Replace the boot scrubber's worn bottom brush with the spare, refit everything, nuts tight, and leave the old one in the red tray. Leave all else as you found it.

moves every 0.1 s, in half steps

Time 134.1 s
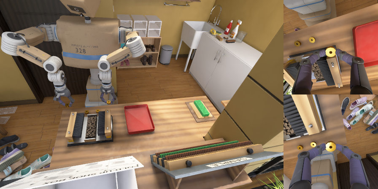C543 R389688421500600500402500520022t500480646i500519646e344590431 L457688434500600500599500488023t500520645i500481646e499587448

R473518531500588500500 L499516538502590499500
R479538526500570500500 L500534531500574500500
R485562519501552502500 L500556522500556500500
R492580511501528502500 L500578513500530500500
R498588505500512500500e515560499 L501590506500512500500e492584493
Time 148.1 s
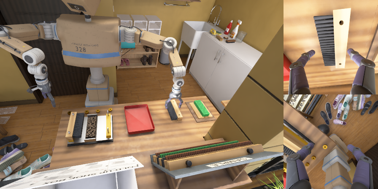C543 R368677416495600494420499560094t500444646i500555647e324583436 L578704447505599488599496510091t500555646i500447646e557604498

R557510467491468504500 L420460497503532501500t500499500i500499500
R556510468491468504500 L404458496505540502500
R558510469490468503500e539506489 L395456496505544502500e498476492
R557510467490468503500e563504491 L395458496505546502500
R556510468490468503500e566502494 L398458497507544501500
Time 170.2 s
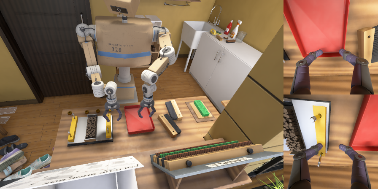C543 R466696400504598481598500520044t500469646i500530647e431644459 L520696411502600490598500520045t500531646i500470646e549604461

B504435495
B504433495
B504433494
L500498504 B503434495
B503440495
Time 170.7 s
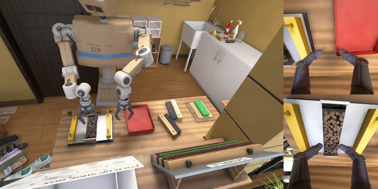C543 R429696393503598481598500518044t500469646i500530647e395644453 L483696403502600490598500518045t500531646i500470646e514604452

B503445495
B503455496
B502463497
B501473498
B501483499
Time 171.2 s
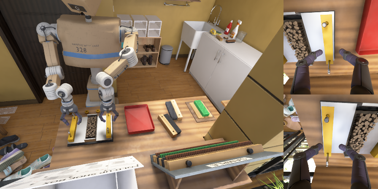C543 R407696389503598480599500517044t500469646i500530647e372644450 L462696399502600490599500517045t500531646i500470646e490604447

hold
hold
hold
hold
hold
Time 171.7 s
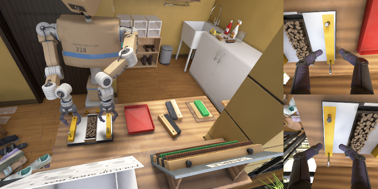C543 R407696389503598480599500517044t500469646i500530647e370644449 L462696399501600490599500517045t500531646i500470646e489604447

R493512504 L497514504
R491530504499500498500 L497532504
R492538506 L498538505
R496536504 L498536505
R497530504 L500530504
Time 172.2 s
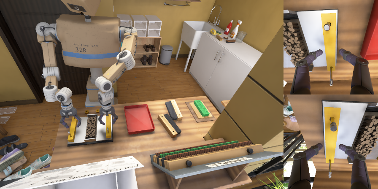C543 R405704389504598480599500517044t500469646i500530647e366646449 L461704399502600491599500517045t500531646i500470646e486609447

R499520503 L500522504498500501500
R500510504 L500510504
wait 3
R499496503
hold
hold
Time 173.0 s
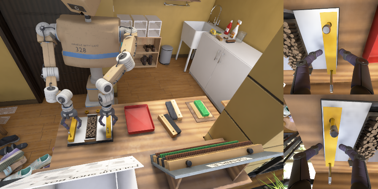C543 R405707390504598480599500517044t500469646i500530647e364647449 L461707399501599490599501517045t500531646i500470646e485612448

L499496503
hold
hold
hold
Rt500505500i500495500 Lt500495500i500505500
hold
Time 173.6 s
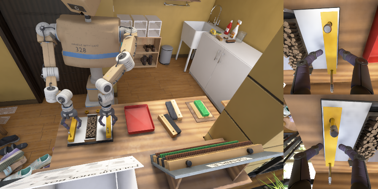C543 R405707390504598480599500517040t500472646i500528647e364647449 L461707399501599490599501517040t500529646i500472646e485612448

Rt500505500i500495500 Lt500495500
Rt500505500i500495500 Lt500496500i500505500
Rt500505500i500495500 Lt500496500
Rt500505500i500495500 Lt500496500i500504500
Rt500499500i500495500 Lt500496500i500505500
Rt500503499i500495498 Lt500501500
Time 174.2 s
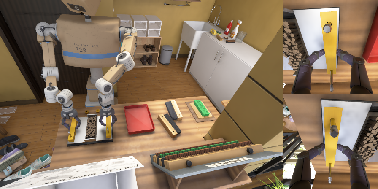C543 R405707390504598480599500517028t500477646i500521647e364647449 L461707399501599490599501517027t500522646i500478647e485612448

Rt500510497i500486495 Lt500497499i500505498
Rt500517494i500479491 Lt500490497i500514495
Rt500517494i500478491 Lt500483494i500521491
Rt500517494i500476491 Lt500483494i500522491
Re498486487 Li500523491
Re494472474 Lt500484494
Ri500476490e492460466
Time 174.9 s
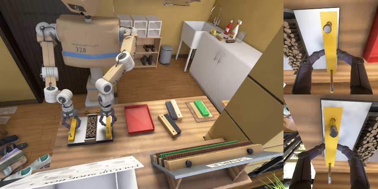C543 R406707390504598480599500517024t500480646i500521646e364645447 L461707399501599490599501517024t500521646i500480646e485612448

R499494503e494454465
Re495454467
Re496454470
Re500456473
Re502456477
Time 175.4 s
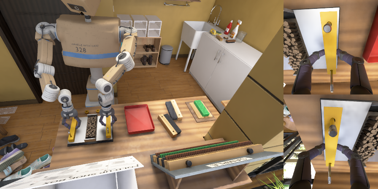C543 R406707389504598480599500517024t500480646i500520646e362634440 L461707399501599490599501517024t500520646i500480646e485612448

Re504460480
Re507462483
Re508462485
Re509462487
Re510464488
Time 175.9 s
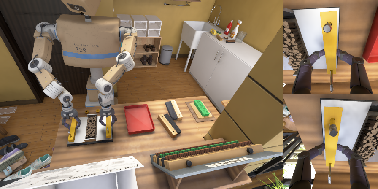C543 R406707389504598480599500517024t500480646i500520646e362625436 L461707399501599490599501517024t500520646i500480646e485612448

Re511464490
Re512464492
Re514464493
Re515464495
Re513464496
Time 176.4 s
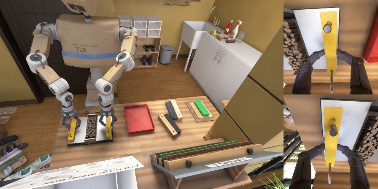C543 R406707389504598480599499517024t500480646i500520646e364615433 L461707399501599490599501517024t500520646i500480646e485612448

Re519462497
R497492504 L501490506
R497480504 L501480506
R498468505e498476496 L500468504
R497452504 L500452504
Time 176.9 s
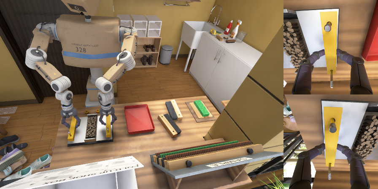C543 R406704390504598480599499517024t500480646i500520646e364608432 L461704399501599490599501517024t500520646i500480646e486610447

R497440504 L502440504
R500436504 L502436504
R499434503 L500434504
R499434503 L501434506
R499440503 L500440504e498460501
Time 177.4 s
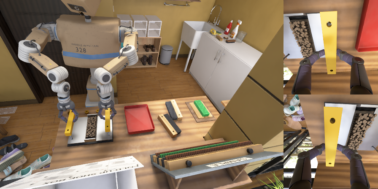C543 R405688389504598480599499517024t500480646i500520646e361597431 L461688399501599489599501517024t500520646i500480646e491600447

R500450504 L500450504e496460500
R499466503 L500464504e494474501
R499482503 L502482504e494490501
Le491496500
hold
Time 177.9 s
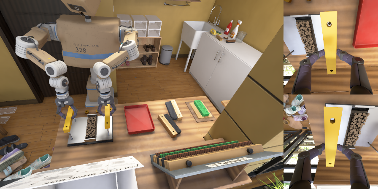C543 R405681390504598480599500517024t500480646i500520646e360592431 L461681399501599490599501517024t500520646i500480646e491593447

hold
B500503500
L500496504 B499512501
B499524502
B498536504
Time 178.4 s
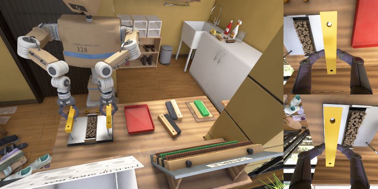C543 R410681390504598480598499517024t500480646i500520646e366592432 L465681400502599490599500517024t500520646i500480646e496593448

B498547505
B497556506
B497561506
B497563506
B497563506
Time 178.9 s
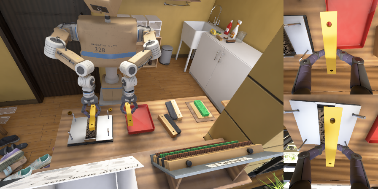C543 R443680395504598480598500519024t500480646i500520646e397592436 L498681406501599490598501519024t500520646i500480646e526593455

B496561506
R500496504 B497554506
B498546505
B498534504
B498522502
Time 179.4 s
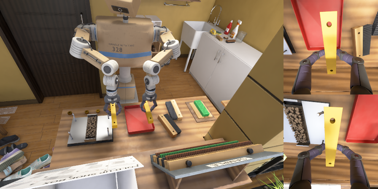C543 R472680401504598480598500521024t500480646i500520646e424592440 L527681413501599490598501521024t500520646i500480646e554593462

B499511501
B500509501
B500517502
B500530503
B500542505
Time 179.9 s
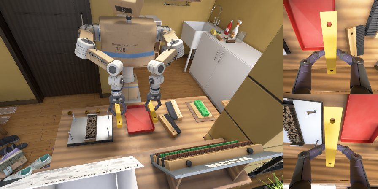C543 R480681402505598481598499522024t500480646i500520646e435592442 L535681415502599490598500522024t500520646i500480646e564593464

B499552506
B499560507
B499563507
B499564507
B499561507
